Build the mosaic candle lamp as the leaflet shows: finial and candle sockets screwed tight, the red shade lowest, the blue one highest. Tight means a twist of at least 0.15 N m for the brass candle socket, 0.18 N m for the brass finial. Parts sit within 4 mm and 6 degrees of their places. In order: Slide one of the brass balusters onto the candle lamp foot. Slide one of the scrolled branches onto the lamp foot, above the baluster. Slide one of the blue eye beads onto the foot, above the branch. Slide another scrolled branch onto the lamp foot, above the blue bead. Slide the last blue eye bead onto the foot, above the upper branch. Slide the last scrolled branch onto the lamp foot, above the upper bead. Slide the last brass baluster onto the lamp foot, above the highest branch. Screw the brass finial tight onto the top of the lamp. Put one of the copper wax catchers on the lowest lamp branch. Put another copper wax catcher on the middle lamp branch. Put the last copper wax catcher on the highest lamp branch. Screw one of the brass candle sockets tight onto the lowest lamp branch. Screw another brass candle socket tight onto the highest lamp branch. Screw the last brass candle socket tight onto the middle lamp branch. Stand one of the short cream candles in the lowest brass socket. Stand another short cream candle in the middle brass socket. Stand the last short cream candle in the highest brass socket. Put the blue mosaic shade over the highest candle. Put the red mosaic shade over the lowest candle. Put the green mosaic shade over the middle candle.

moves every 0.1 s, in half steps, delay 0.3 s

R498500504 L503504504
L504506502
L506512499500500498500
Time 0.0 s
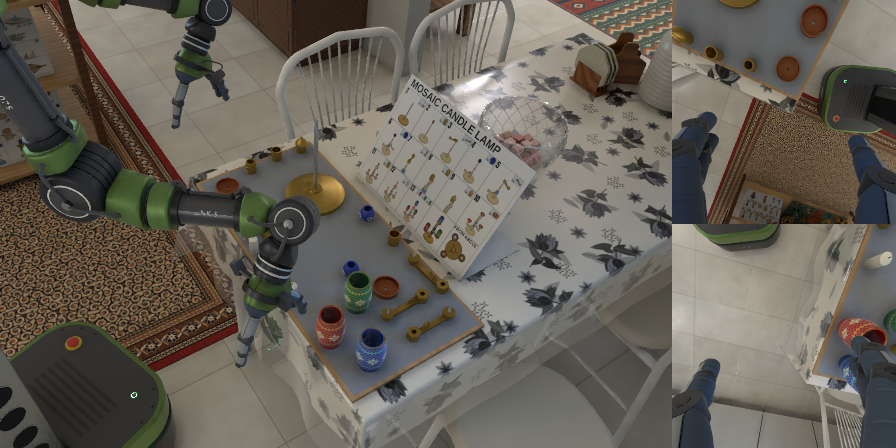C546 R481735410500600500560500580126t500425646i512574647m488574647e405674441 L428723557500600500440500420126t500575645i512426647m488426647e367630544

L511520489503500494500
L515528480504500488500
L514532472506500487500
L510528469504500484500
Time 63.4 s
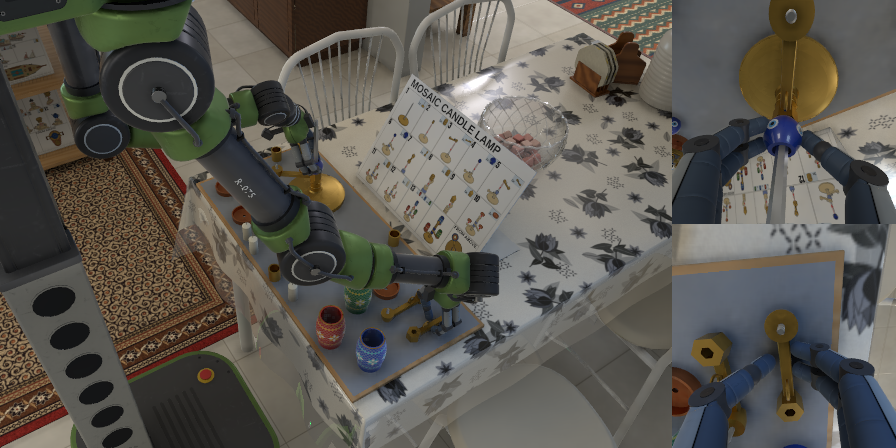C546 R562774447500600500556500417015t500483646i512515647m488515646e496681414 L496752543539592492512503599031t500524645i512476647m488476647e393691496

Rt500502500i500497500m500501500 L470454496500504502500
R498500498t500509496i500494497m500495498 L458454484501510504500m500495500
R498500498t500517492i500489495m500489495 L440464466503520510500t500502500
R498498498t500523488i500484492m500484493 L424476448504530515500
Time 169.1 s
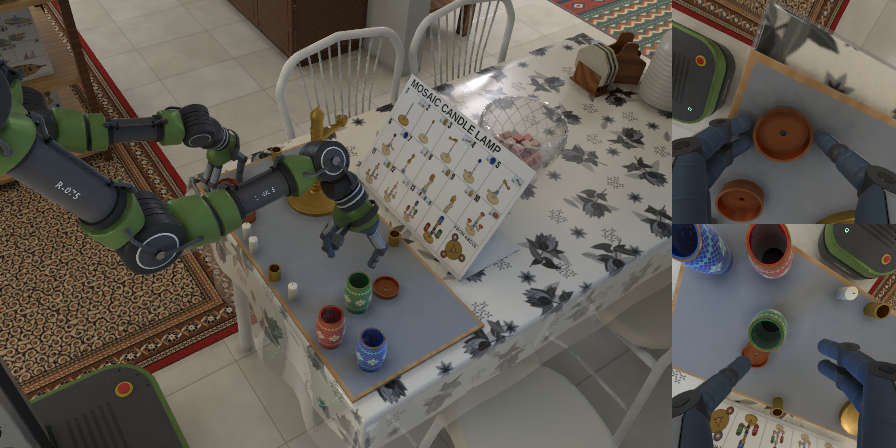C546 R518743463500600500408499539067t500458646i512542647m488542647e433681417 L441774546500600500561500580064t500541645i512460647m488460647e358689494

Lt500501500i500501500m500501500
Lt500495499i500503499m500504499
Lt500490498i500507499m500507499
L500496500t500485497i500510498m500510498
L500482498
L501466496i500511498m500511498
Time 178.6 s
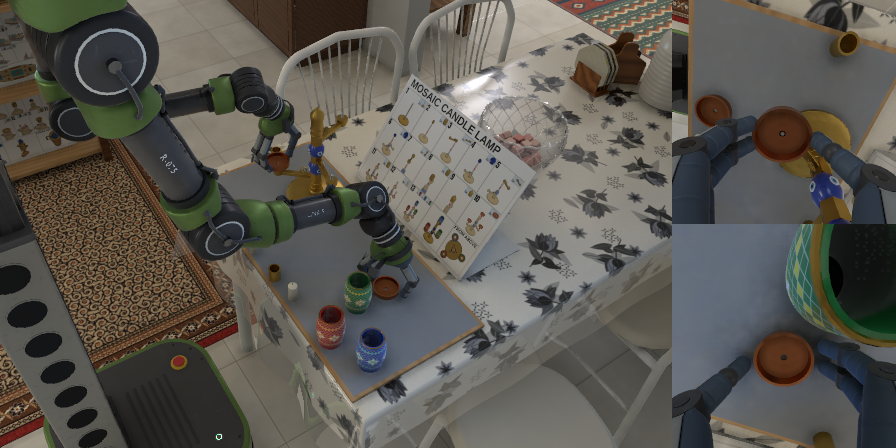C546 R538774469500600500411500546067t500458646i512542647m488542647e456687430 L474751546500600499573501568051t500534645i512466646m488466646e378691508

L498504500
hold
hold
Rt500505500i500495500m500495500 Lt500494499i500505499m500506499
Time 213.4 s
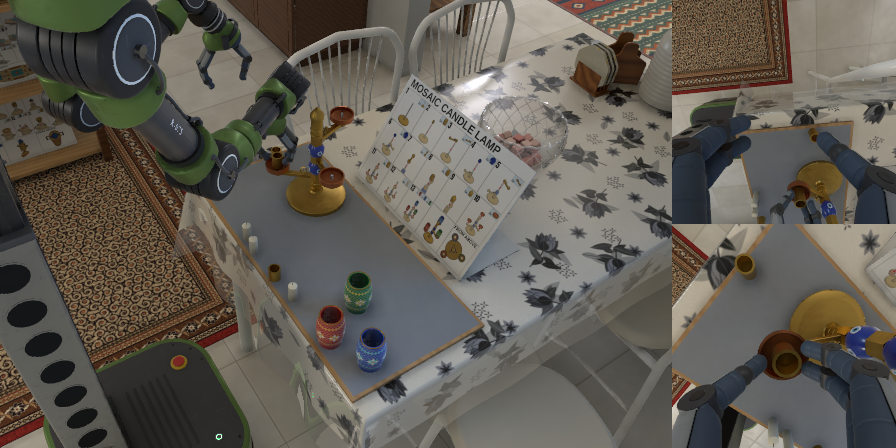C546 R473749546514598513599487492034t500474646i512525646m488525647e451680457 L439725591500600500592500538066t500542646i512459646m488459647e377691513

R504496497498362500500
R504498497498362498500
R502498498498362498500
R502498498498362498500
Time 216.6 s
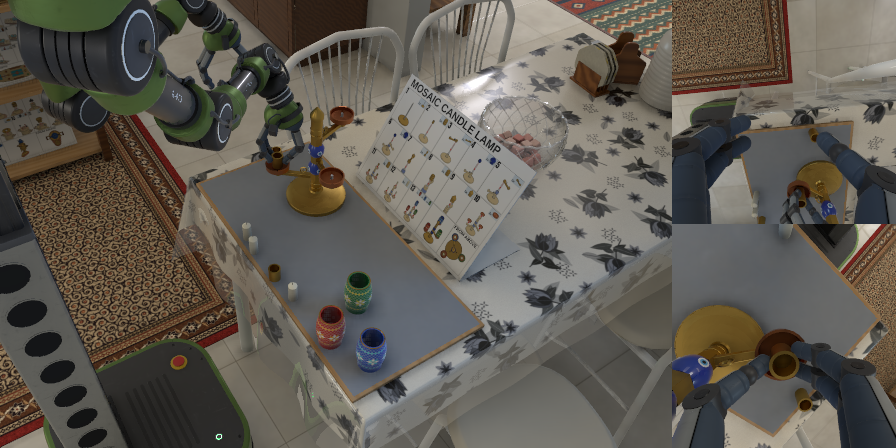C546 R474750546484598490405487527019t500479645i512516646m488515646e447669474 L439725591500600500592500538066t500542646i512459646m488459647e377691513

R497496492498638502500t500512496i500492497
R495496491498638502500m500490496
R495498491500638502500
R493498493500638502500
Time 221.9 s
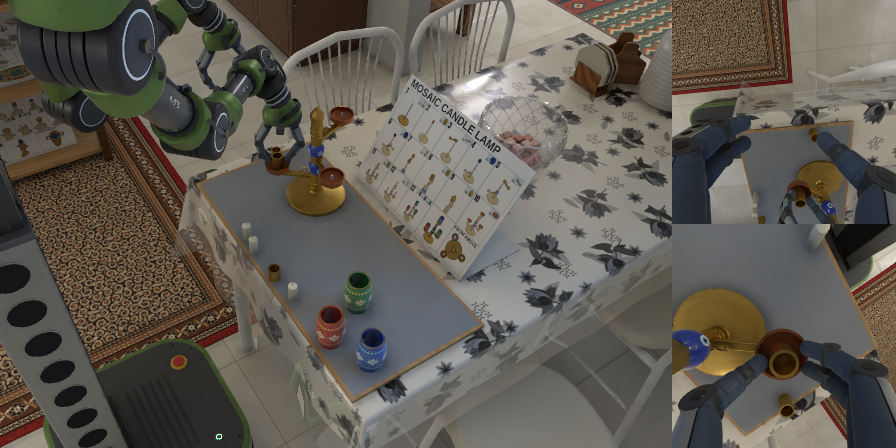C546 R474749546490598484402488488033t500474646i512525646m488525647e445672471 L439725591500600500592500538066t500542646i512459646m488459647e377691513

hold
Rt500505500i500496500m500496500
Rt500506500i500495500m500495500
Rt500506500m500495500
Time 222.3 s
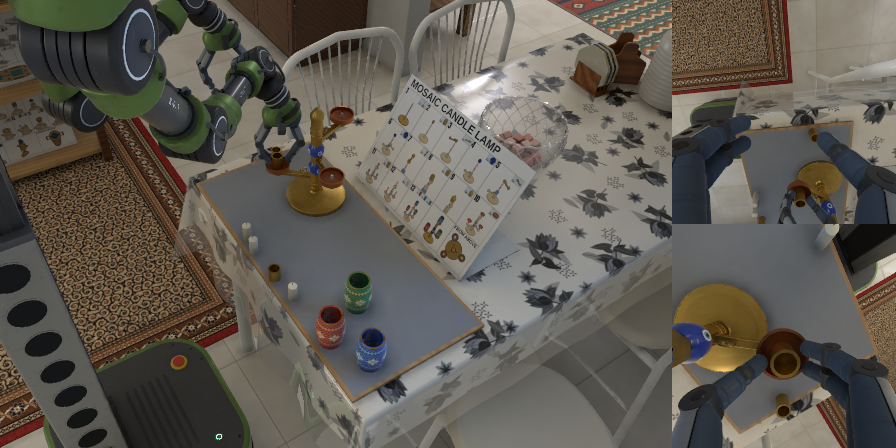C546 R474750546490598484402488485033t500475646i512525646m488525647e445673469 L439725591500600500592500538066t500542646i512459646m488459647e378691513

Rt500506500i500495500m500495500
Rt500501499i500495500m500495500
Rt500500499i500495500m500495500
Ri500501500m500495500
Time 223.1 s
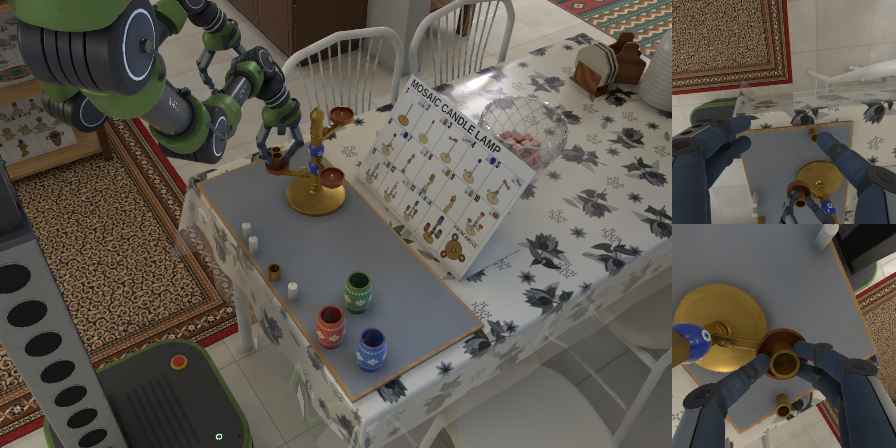C546 R474750546490598485402488485022t500478646i512519647m488516647e445673469 L439725591500600500592500538066t500542646i512459646m488459647e377691513

R499498494500618500500t500516494i500489496m500490496
R499496494500630500500t500518492i500487495m500488495
R497496494500634500500t500520491i500486494m500486494
R497496494500634502500t500522490i500484494m500485494
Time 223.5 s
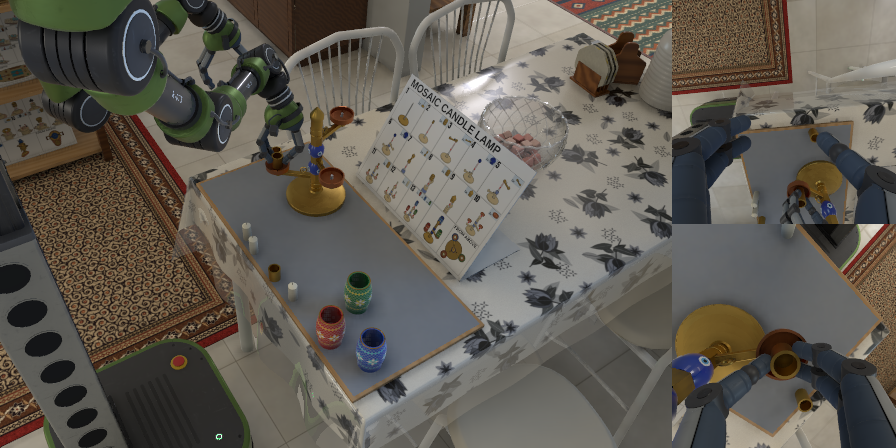C546 R474750546485598490404488526018t500481645i512517646m488515646e447670474 L439725591500600500592500538066t500542646i512459646m488459647e377691513

R495496493500634502500i500483493m500484493
R495496493500634502500t500523490
R493496495500636502500
R493496495500636502500
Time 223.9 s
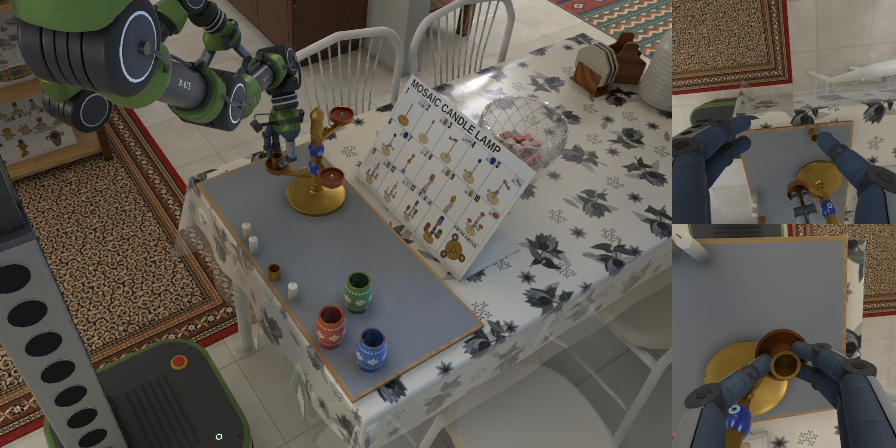C546 R474750545482598505453487587017t500481645i512516646m488515646e452663480 L439725591500600500592500538066t500542646i512459646m488459647e377691513

R493496495500634502500
R492496497501626504500
R492496497501618504500
R492496499502602502500
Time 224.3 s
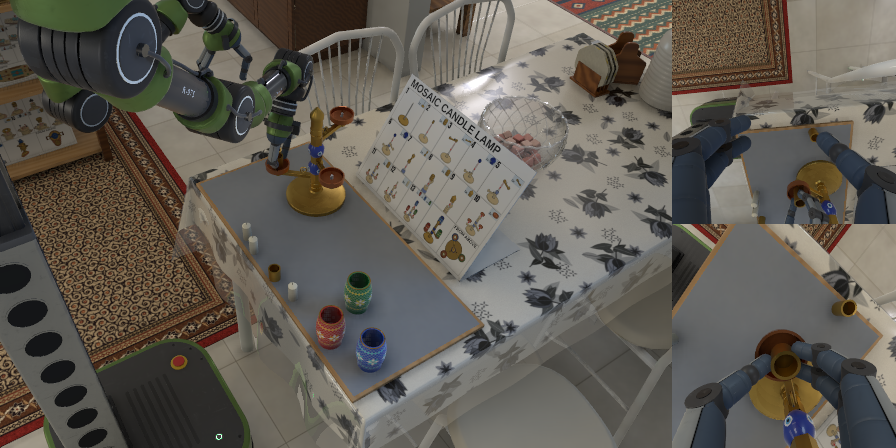C546 R474750545492598516533487593017t500481645i512516646m488515646e455665476 L439725591500600500592500538066t500542646i512459646m488459647e377691513

R494496499502590502500
R494496499502580502500
R496496499502576500500
R496496499502574500500t500520491m500482493
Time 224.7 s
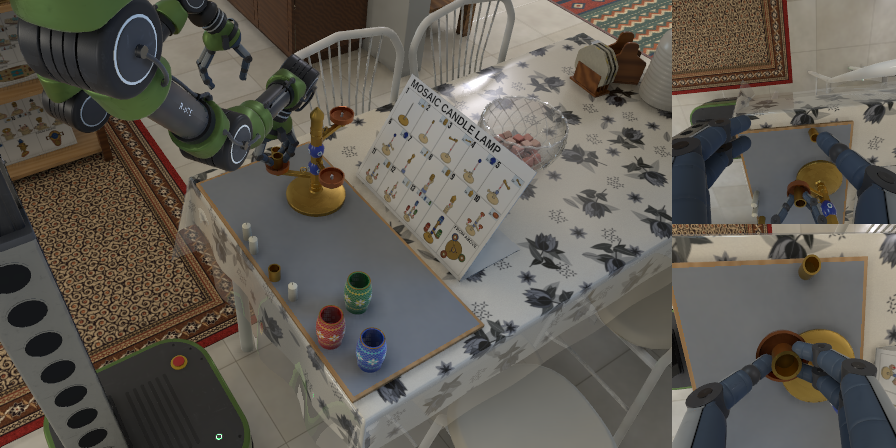C546 R473750545504598518585488550017t500482645i512517646m488516646e455673466 L439725591500600500592500538066t500542646i512459646m488459647e377691513

R496496499502574500500
R496496501502574500500
R496496501502576500500
R496496501502576500500
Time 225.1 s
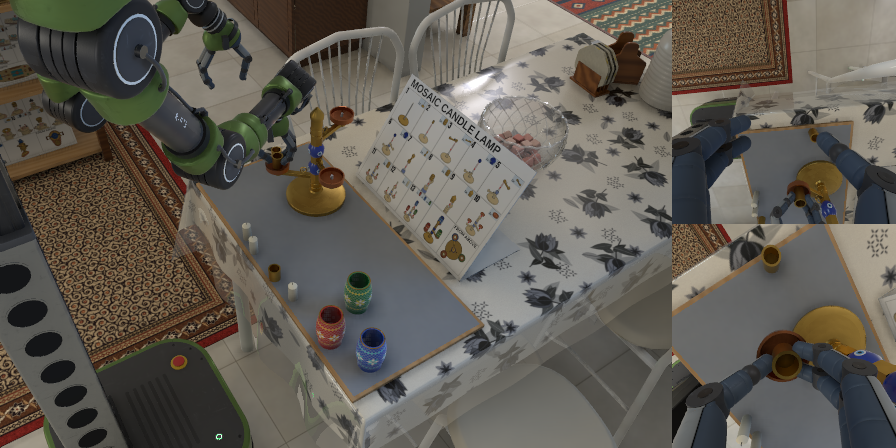C546 R473750545511598514599488506017t500483645i512517646m488516646e452678460 L439725591500600500592500538066t500542646i512459646m488459647e377691513

R498496502502574498500
R498496500502574498500
R498494500502574498500
R498496500502576500500
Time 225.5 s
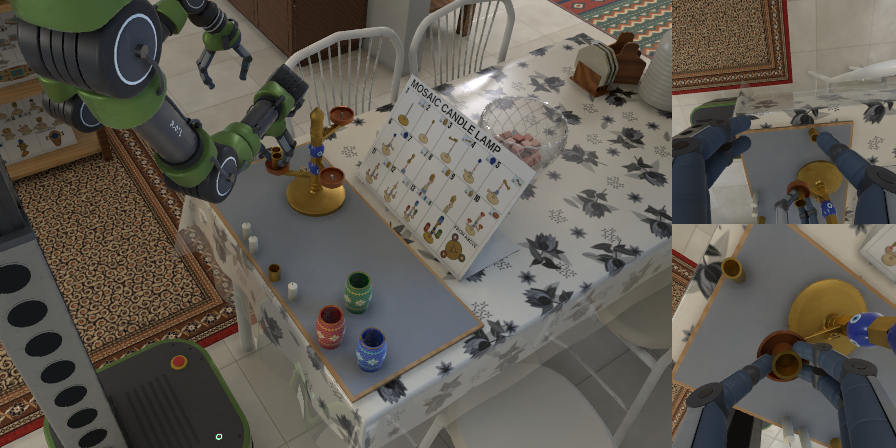C546 R473750546516598508591488461017t500483645i512517646m488516646e449681455 L439725591500600500592500538066t500542646i512459646m488459647e377691513

R498494502502576498500
R498494502500576498500
R500494500500570498500
R498494500502550498500
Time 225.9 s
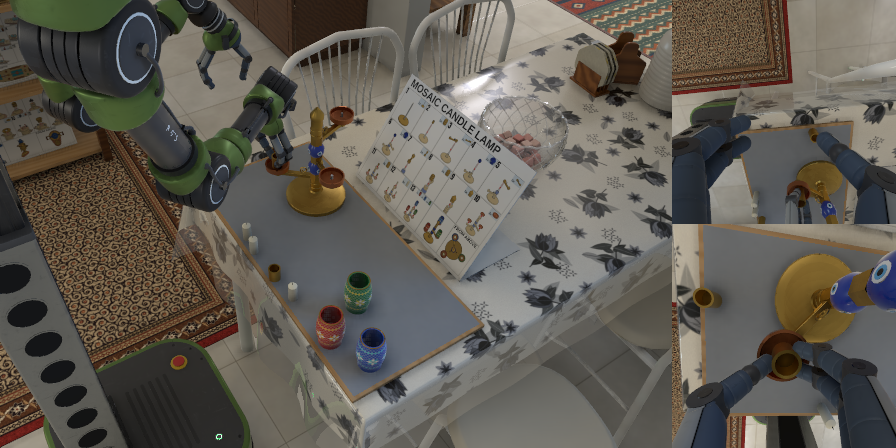C546 R473750546518598500565488425017t500482645i512517646m488516646e447683451 L439725591500600500592500538066t500542646i512459646m488459647e377691513

hold
hold
hold
hold
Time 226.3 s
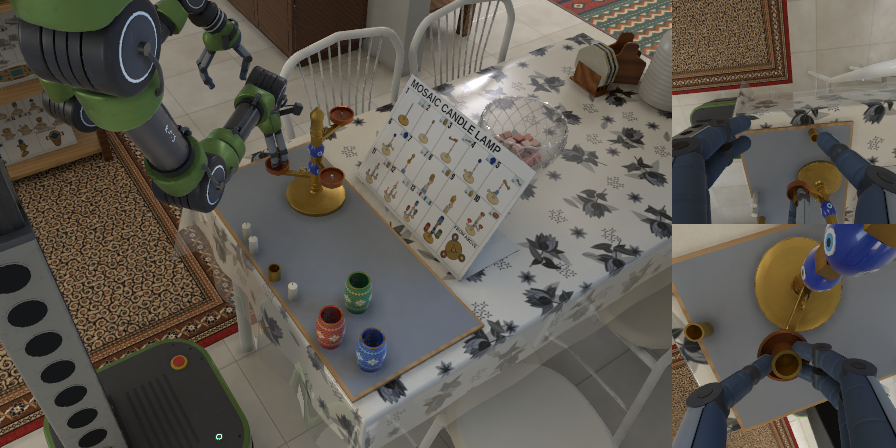C546 R473750546516598493533488406017t500483644i512517646m488516647e445684451 L439725591500600500592500538066t500542646i512459646m488459647e377691513

R498496498t500510496i500491496m500490496 Lt500492500i500508500m500508500
Rt500501500i500499500m500499500 Lt500488500i500512500m500512500
Rt500498500i500501500m500501500 Lt500488500i500512500m500512500
R498492498t500497500i500502500m500503500 L499500494t500498499i500501500m500501500
R496480499t500496500i500503500m500504500 L506512483500500502500t500493498i500505499m500505499
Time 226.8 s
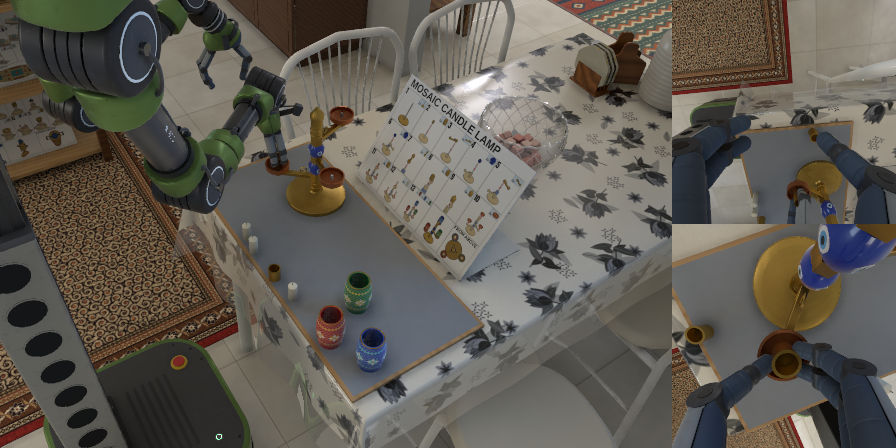C546 R473750546516598494531489406017t500483644i512517646m488516647e444684450 L439725591500600500592500538064t500541646i512460646m488460647e377691513

R494464499t500492500i500507499m500509500 L517528466499500504500t500498500i500501500m500501500
R493452489500498500500t500494501i500507499 L533548446499500506500t500492499i500506499m500506499
R493452473500494502500m500505500 L545562433497500508500t500490498i500508499m500508499
R495464443501488504500i500502500 L559576433497500510500t500499500i500501500m500501500
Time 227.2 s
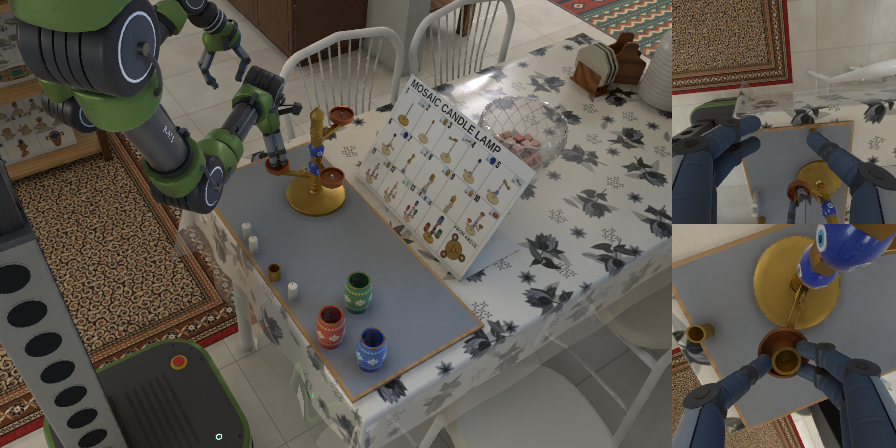C546 R472749546517598494531489406024t500479645i512521647m488519647e444684450 L439726590500600500592500538046t500531645i512468646m488469647e377691513

R497480415503480508500t500499500 L570584441494500511500t500503501i500500501m500500501
R500496393503474510500 L580590458494500513500m500498501
R499504383502470514500 L588590475494500511500
R500510377502468514500 L589584495497500510500
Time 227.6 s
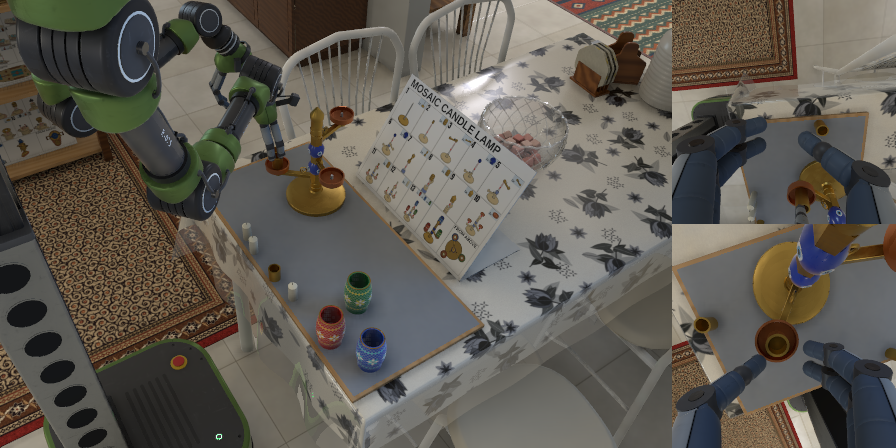C546 R471741542516599495534489407036t500473646i512527646m488526647e443686446 L447736580495600498592505538030t500522644i512475646m488476646e376691510

R500510379502468516500 L586572509497498508500
R499510385502470514500 L569556515497498506500
R499508397500474512500 L551538513498500504500
R499508417499482508500 L527522508
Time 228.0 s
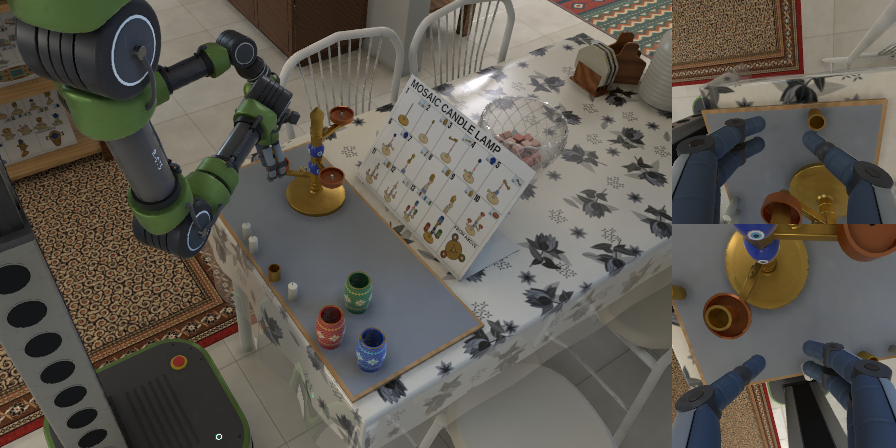C546 R471741523509600499550495414037t500473645i512527646m488526647e440690429 L462753575487599495592514538037t500527645i512473647m488474647e386690517

R498506439499488506500
R499504464
L498498500
R499500494498498500500
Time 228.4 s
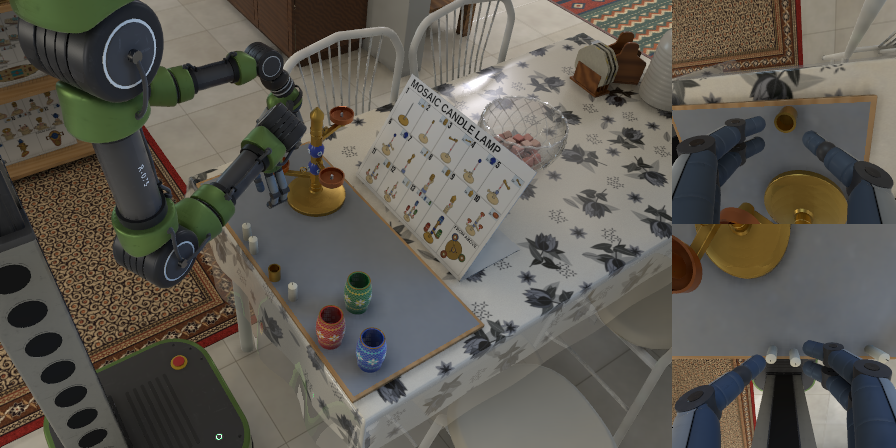C546 R471743504501600501564500423037t500473645i512527646m488526647e435691417 L472761578483598493591518538037t500527645i512473647m488474647e397687524

hold
hold
hold
hold
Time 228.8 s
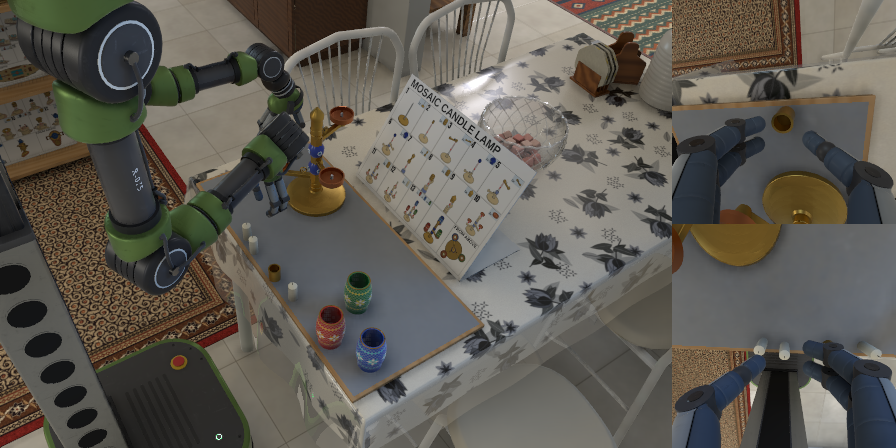C546 R471743500500600501566501425037t500473645i512527646m488526647e434691415 L472761578484598493591518538037t500527645i512473647m488474647e397687524

L496510498
L494524497502498500500
L492536497
L492540497
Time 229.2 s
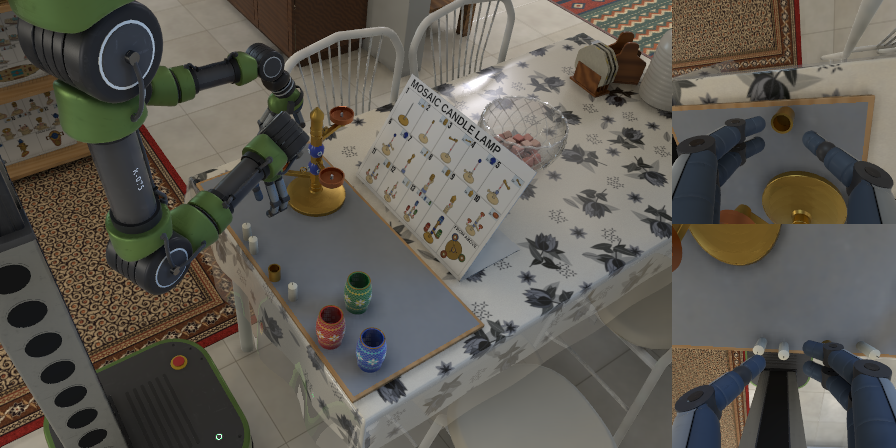C546 R471743500500600500566500425037t500473645i512527646m488526647e434691415 L472761578484598493591518538037t500527645i512473647m488474647e397687524

L493538495
L495530495
L494518497
hold
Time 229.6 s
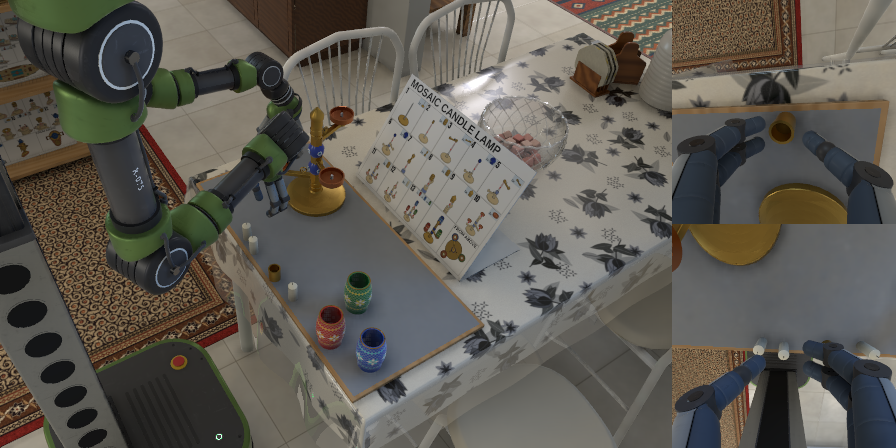C546 R471743500500600500566500425037t500473645i512527646m488526647e434691415 L471768577483598494591518539037t500527645i512473647m488474647e397687524

hold
L498500498
hold
Lt500496500i500504500m500504500
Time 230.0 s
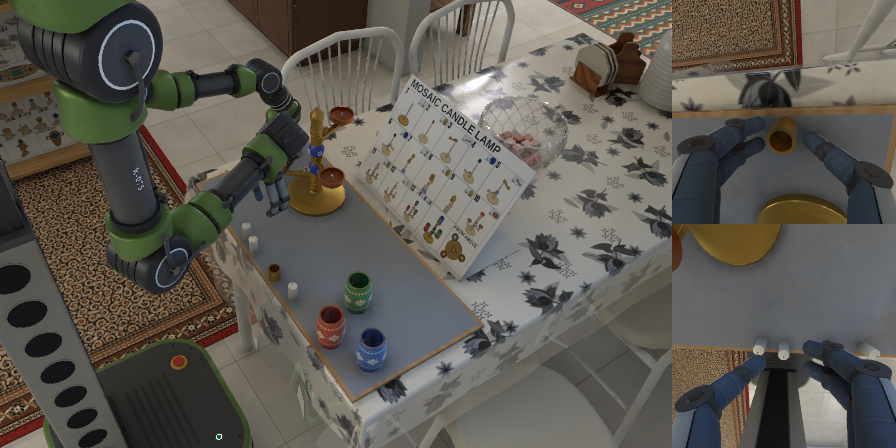C546 R471743500500600500566500425037t500473645i512527646m488526647e434691415 L470771577484598494591517539037t500527645i512473647m488474647e397687525

Lt500495500i500505500m500505500
Lt500495500i500505500m500505500
Lt500495500i500505500m500505500
Lt500495500i500505500m500505500
Lt500495500i500505500m500505500
Lt500495500i500505500m500505500
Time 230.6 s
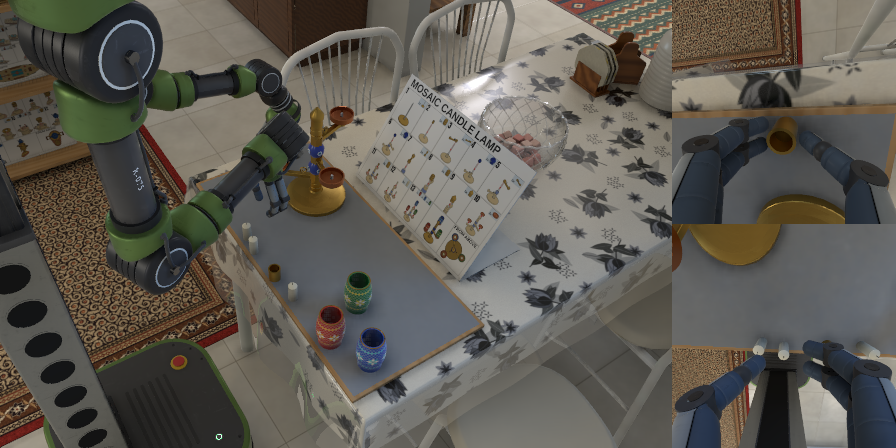C546 R471743500500600500566500425037t500473645i512527646m488526647e434691415 L470771577484598494591517539029t500523645i512477647m488478647e397687525

Lt500501500i500501500m500502500
Lt500495498i500504498m500504498
Lt500489496i500508497m500508497
L500496500t500485494i500511496m500510496
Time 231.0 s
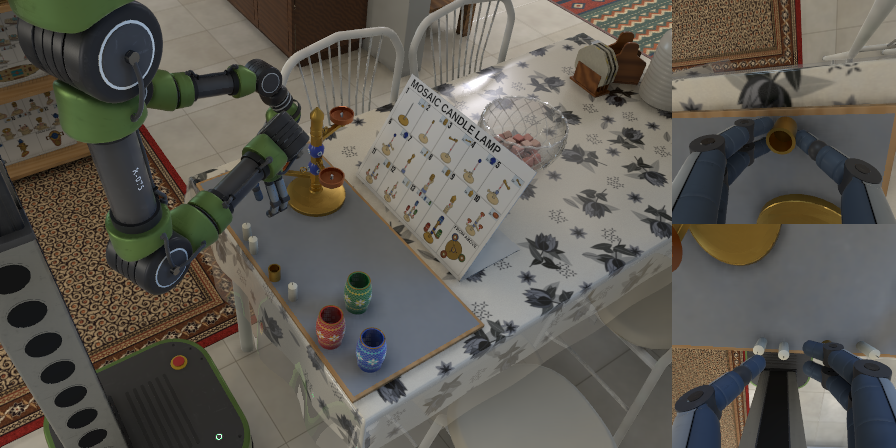C546 R471743500500600500566500425037t500473645i512527646m488526647e434691415 L471771577484598494591517539021t500519646i512481647m488482647e397687525

L500478500
L500456498m500510496
L501434496500502500500i500511496
L502418496500506500500
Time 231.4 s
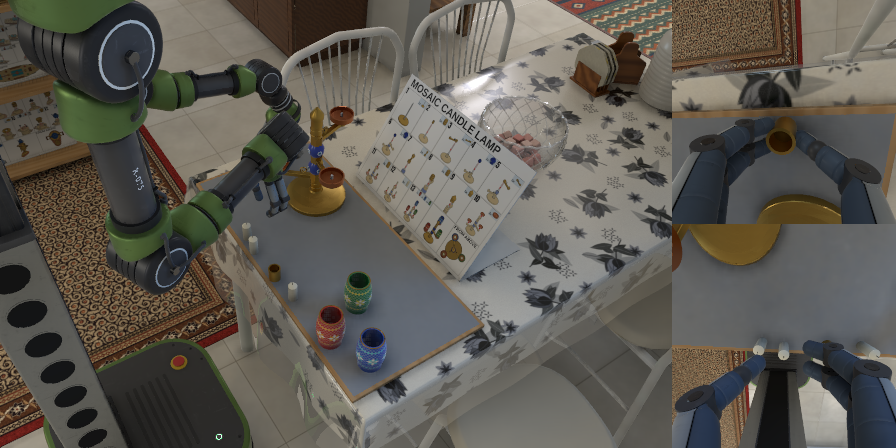C546 R471743500500600500566500425037t500473645i512527646m488526647e434691415 L471771577484598494591517539018t500518645i512482646m488483646e397687525

L504398497500508500500
L507384495500510500500
L509372493500514500500
L511368491500516500500
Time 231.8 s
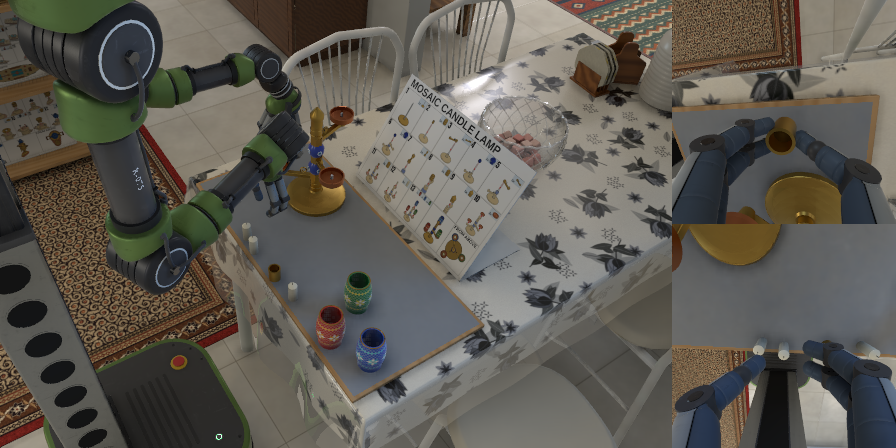C546 R471743500500600500566500425037t500473645i512527646m488526647e434691415 L471759577484599494591517537018t500518645i512482646m488483646e395687523

L515366492498516502500
L520368488498516502500
L533372482500516502500
L550382474500516500500
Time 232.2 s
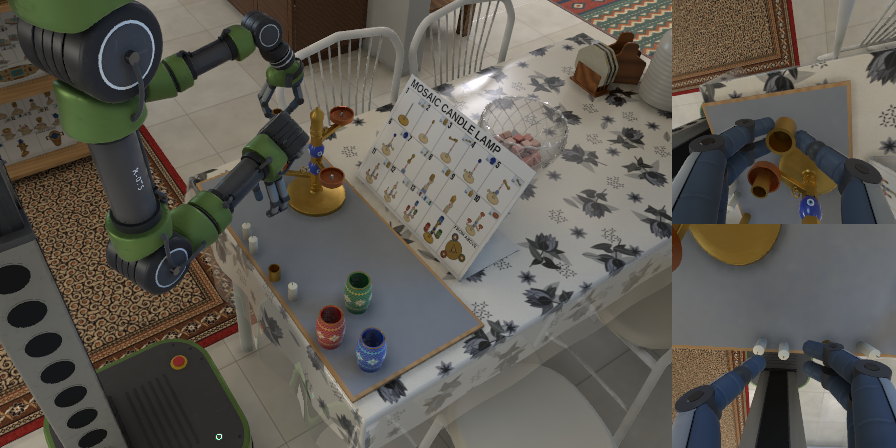C546 R471743500500600500566500425037t500473645i512527646m488526647e434691415 L473737576484599496594516529018t500518645i512482646m488483646e395688522

L573404463500516500500
L593432452498518500500
L608464443500516502500
L612490442500516500500
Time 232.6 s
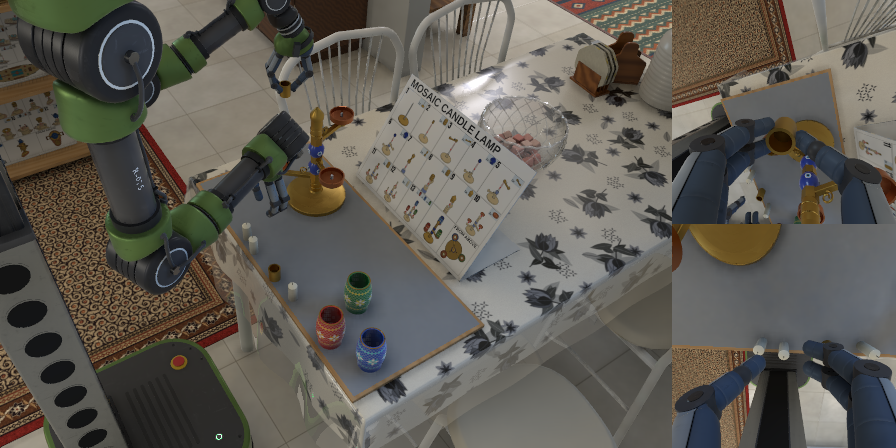C546 R471743500500600500566500425037t500473645i512527646m488526647e434691415 L479715573483599498597517520018t500518645i512482646m488483646e401685525

L608512443500514500500
L595526448498512498500
R498498500 L574532459498508498500
L550532472500506498500
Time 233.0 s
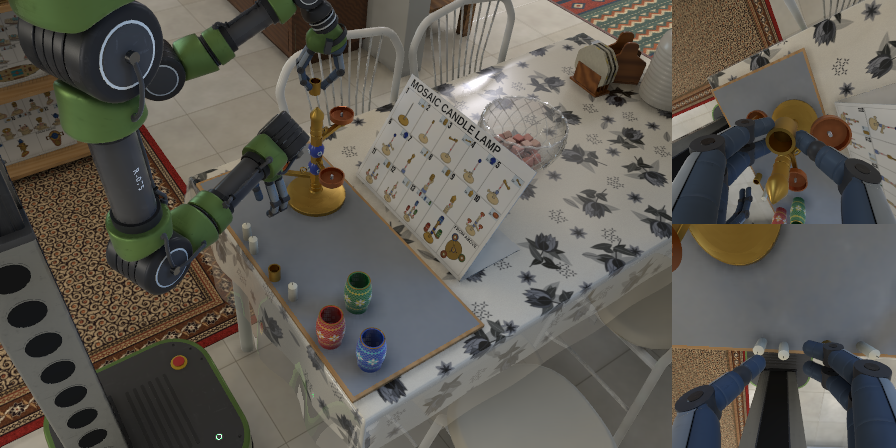C546 R471743500500600500566500425037t500473645i512527646m488526647e434691415 L498710564482598499598518510018t500518645i512482646m488483646e415679527

L524522487
hold
L500502498
hold
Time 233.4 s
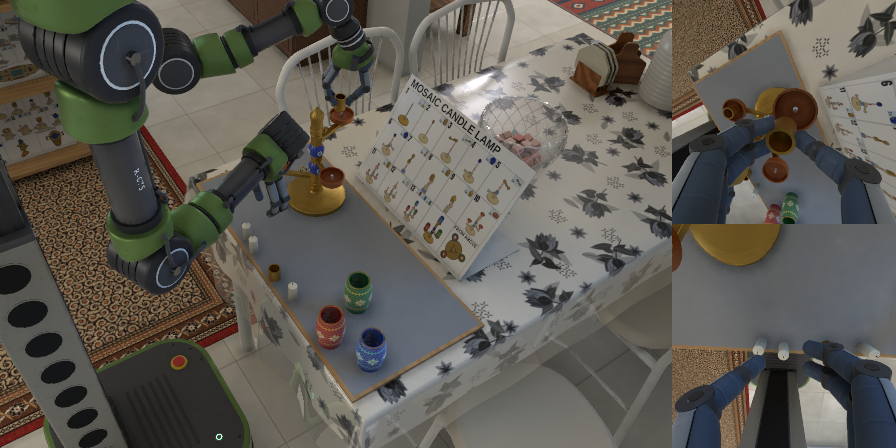C546 R471743500500600500566500425037t500473645i512527646m488526647e434691415 L511715557482598500598518505018t500518645i512482646m488483646e424674526

hold
L498498500
hold
L498498502
hold
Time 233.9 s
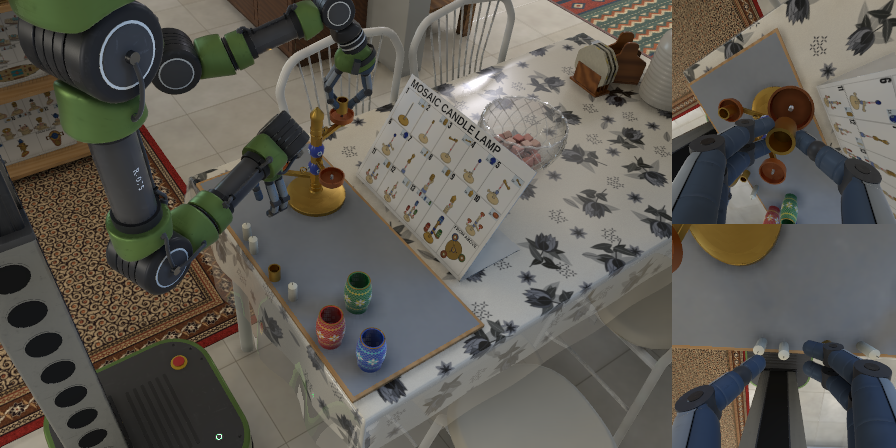C546 R471743500500600500566500425037t500473645i512527646m488526647e434691415 L512716557483598500598517504018t500518645i512482646m488483646e425674526

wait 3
R498500498
Re502488502 L498500500e500488500
R498502500e502476502 Le498478500
Re502464502 Le498466500
Re502460502 Le496462499
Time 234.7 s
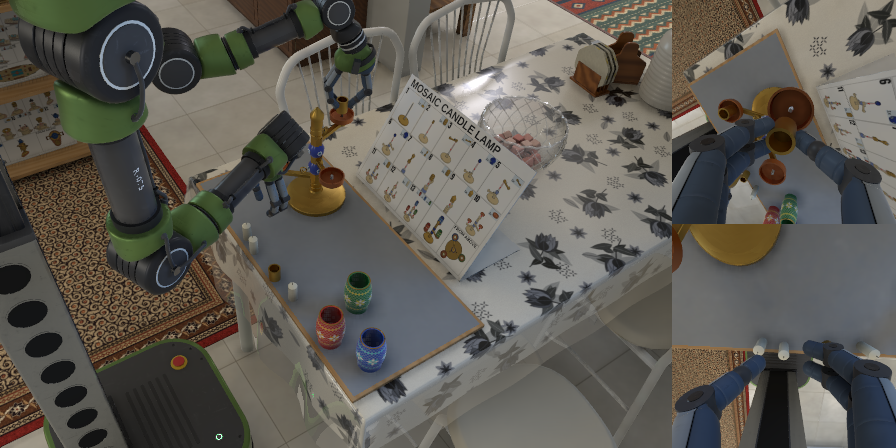C546 R471743500500600500566500425037t500473645i512527646m488526647e434691415 L512716557483599500598517504018t500518645i512482646m488483646e425674526

Re502456502 Le496458499
Re502454502 Le498456500
R498498498e503454504 Le498456500
Re503458504 L496498498e498458500
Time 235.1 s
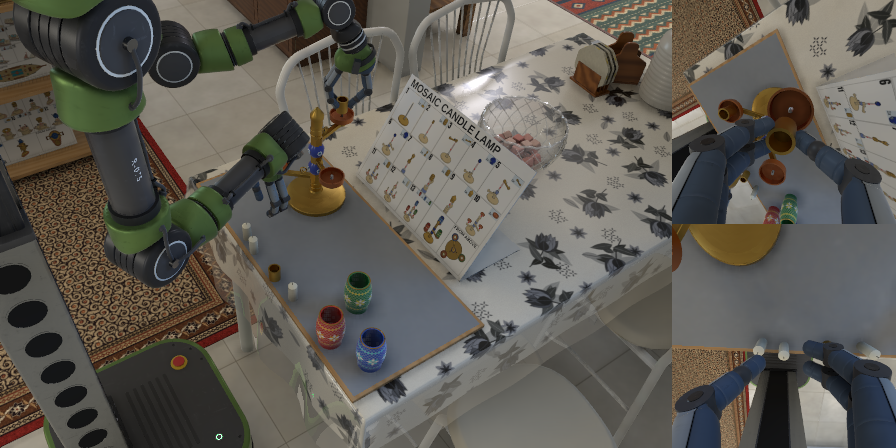C546 R471743500500600500566500425037t500473645i512527646m488526647e434686415 L512716558483598500598517504018t500518645i512482646m488483646e424669526

Re503462504 Le500462500
Re503470504 Le500470500
L498496500
L498496500
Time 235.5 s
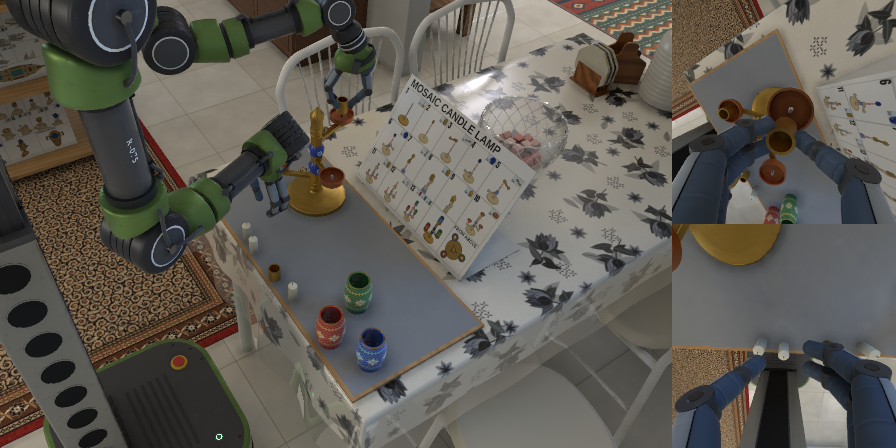C546 R471743500500600500566500425037t500473645i512527646m488526647e434678415 L512716557482598500598518504018t500518645i512482646m488483646e423662526

hold
hold
L498502512500500498500
L501508524501500496500
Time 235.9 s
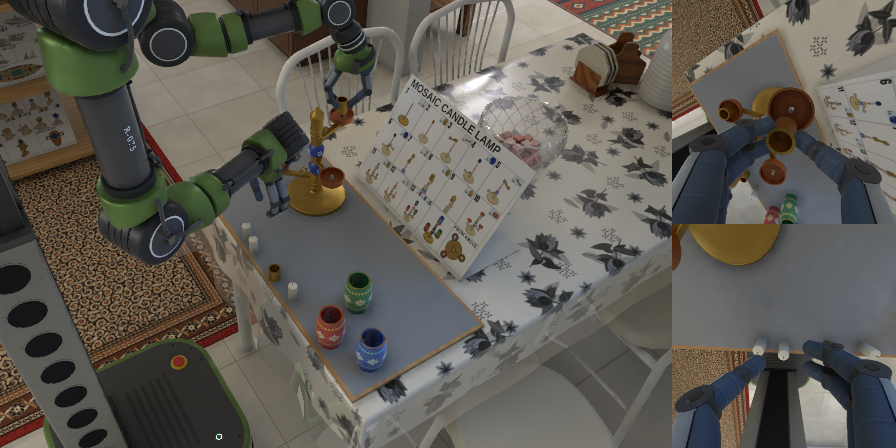C546 R471744500500600500566500425037t500473645i512527646m488526647e435675416 L512716557483598500598517504018t500518645i512482646m488483646e423658526

L501512524
R498498500 L500510514
L497510506
L498508500
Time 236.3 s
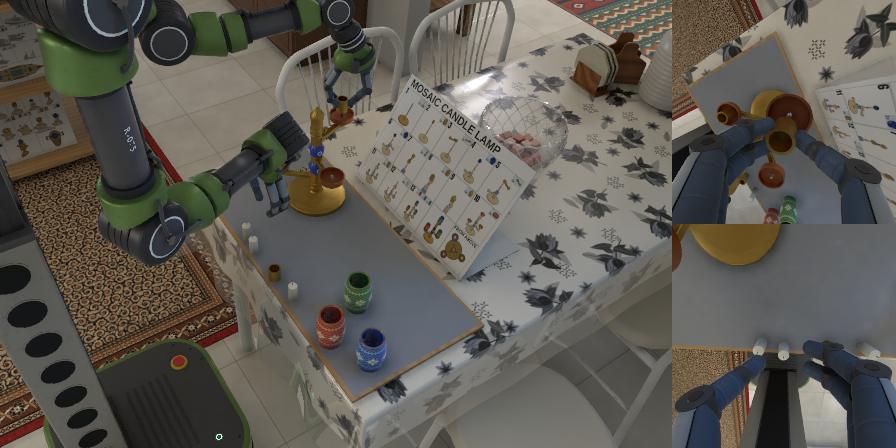C546 R471743500500600500566500425037t500473645i512527646m488526647e435675415 L512717560484599500599516504018t500518645i512482646m488483646e423658527

L498508498
L498508498
L498508500
L498508500
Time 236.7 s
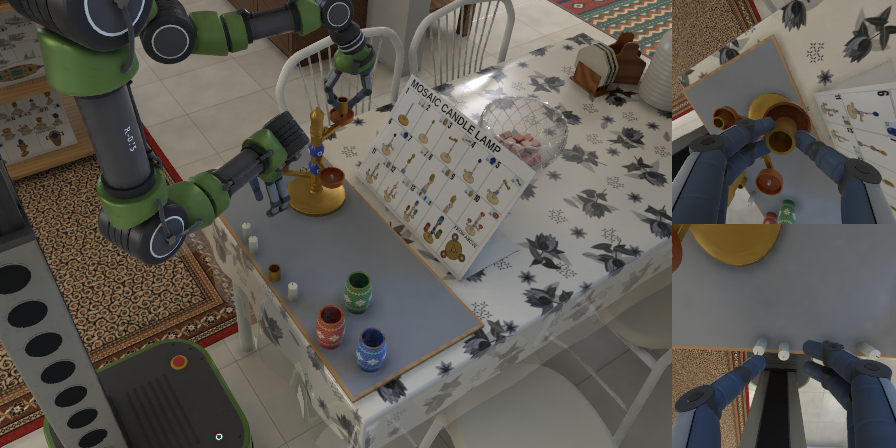C546 R471743500500600500566500425037t500473645i512527646m488526647e435675415 L512719561484599500599516504018t500518645i512482646m488483646e423658527

L498508500
L498506498
L498504498
hold
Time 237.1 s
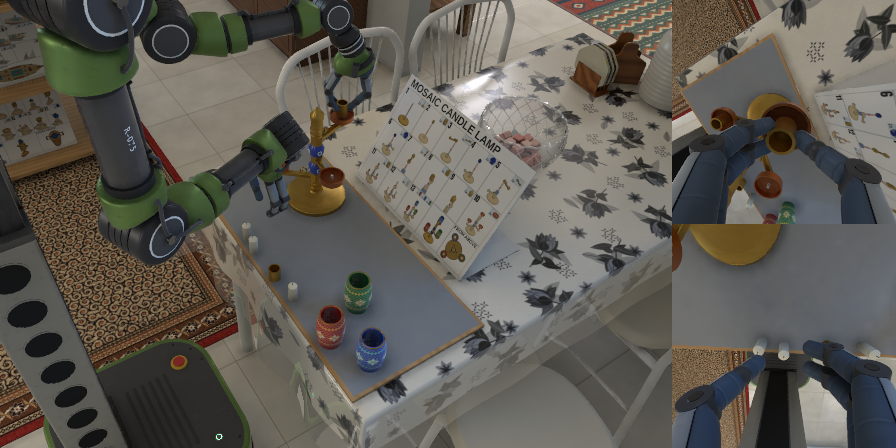C546 R471743500500600500566500425037t500473645i512527646m488526647e435675415 L512721561484599500599516504018t500518645i512482646m488483646e424657527

hold
hold
hold
hold
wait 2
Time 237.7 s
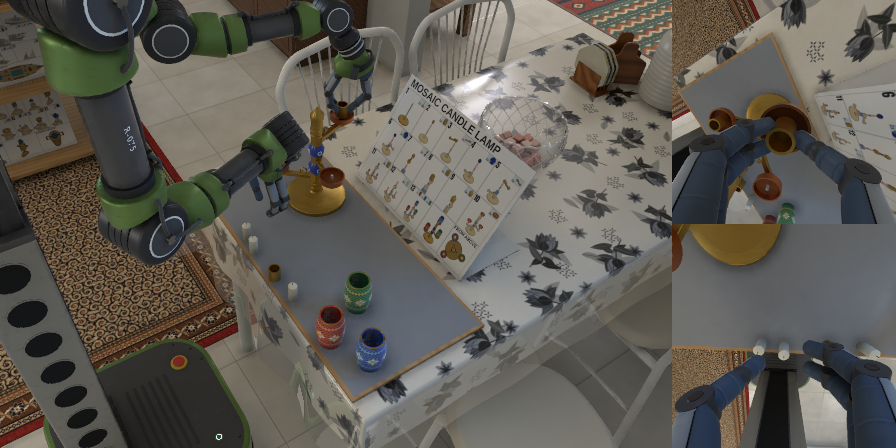C546 R471743500500600500566500425037t500473645i512527646m488526647e435675415 L512722561484599500599516504018t500517645i512482646m488483646e424657527

L497500496500532500500
L497500494500566502500
L495498493500602502500
L495498493498622504500
L495498493498634502500
R498498498 L495498495498638502500
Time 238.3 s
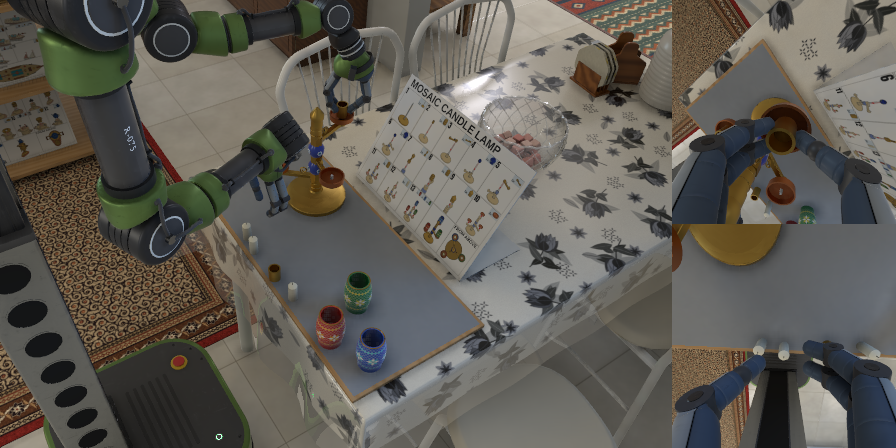C546 R471743500500600500566500425037t500473645i512527646m488526647e435675416 L512722561484599504597516481018t500518645i512482646m488483646e424657528

L495498495500638500500
L494498497500638500500
L494498497498636500500
L494498499498636502500
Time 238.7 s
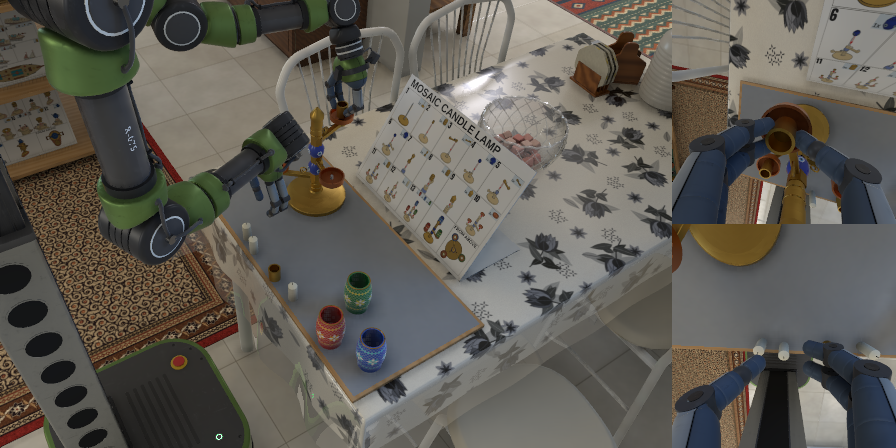C546 R471743500500600500566500425037t500473645i512527646m488526647e435675415 L512722561491598515552518417018t500517645i512482646m488483646e428653531

L494498499498636502500
L496498499500638500500
L496498499500638500500
L496498499500638500500
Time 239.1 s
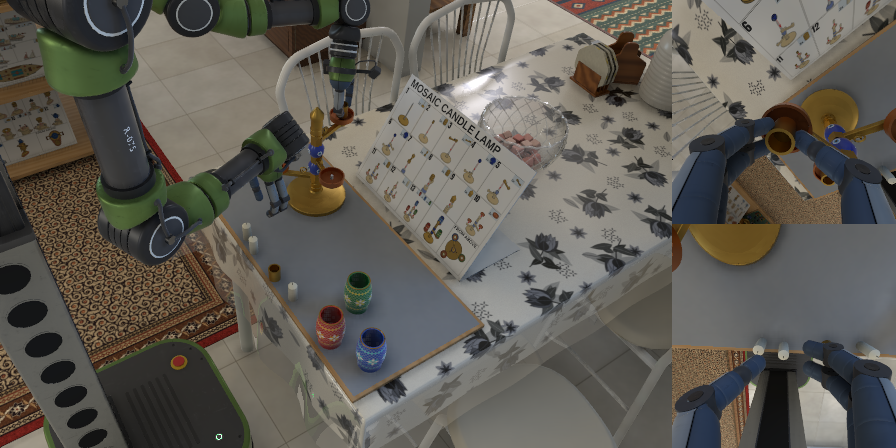C546 R471743500500600500566500425037t500473645i512527646m488526647e435675415 L511722561505598517473517405018t500517645i512482646m488483646e435647534

L498498500500638500500
L500498500502638500500
L500498500502638500500
L500498500502640500500
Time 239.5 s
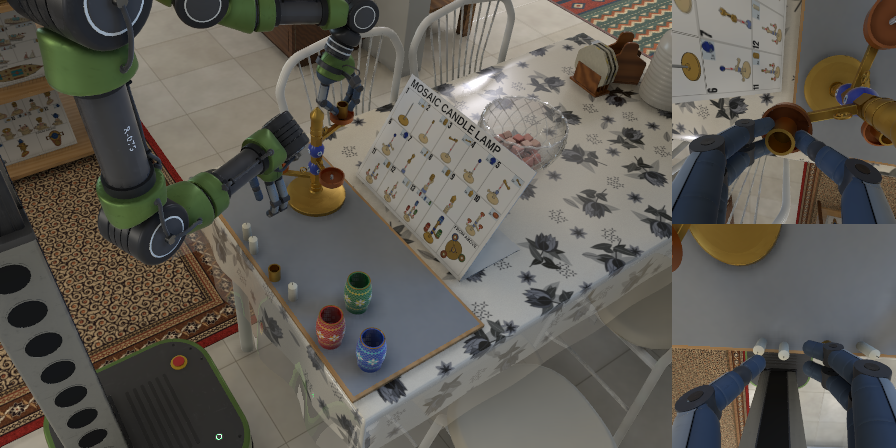C546 R471743500500600500566500425037t500473645i512527646m488526647e435675415 L511722561516598506411517457018t500517644i512482646m488483646e439642534

L502498500502640498500
L502498498502640498500
L502498496502638498500
L502498496502638498500
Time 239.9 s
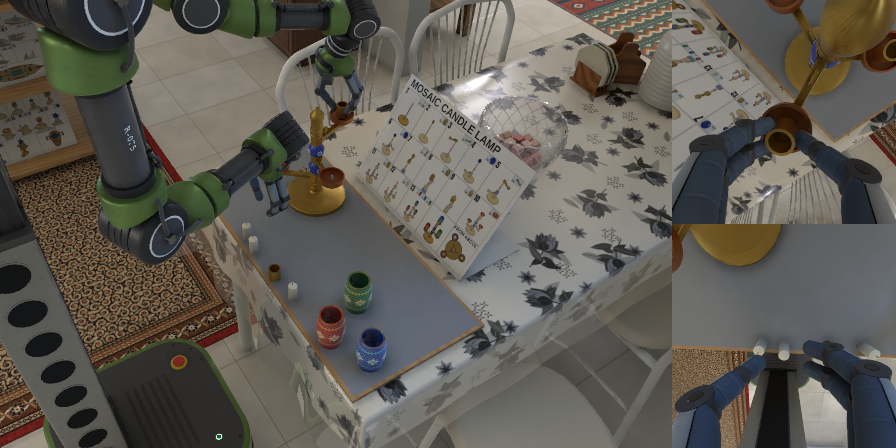C546 R471743500500600500566500425037t500473645i512527646m488526647e435675415 L511722562516598492409518538018t500517645i512482646m488483646e439643531

L502498496501640496500
L503498494501640496500
L503498494501640496500
L503498492501638496500
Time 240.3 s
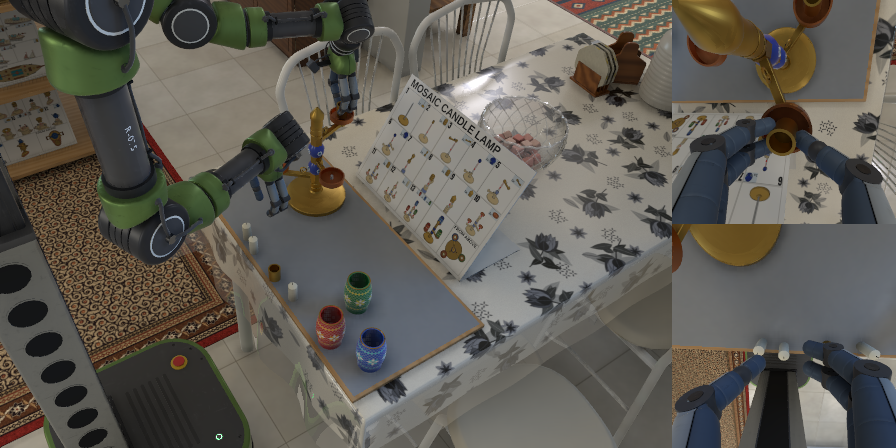C546 R471743500500600500566500425037t500473645i512527646m488526647e435675415 L511722562504598482468518593018t500518645i512483646m488483646e434649528

L501498492501638496500
L501498492501630496500
L501498494501592496500
Lm500508498
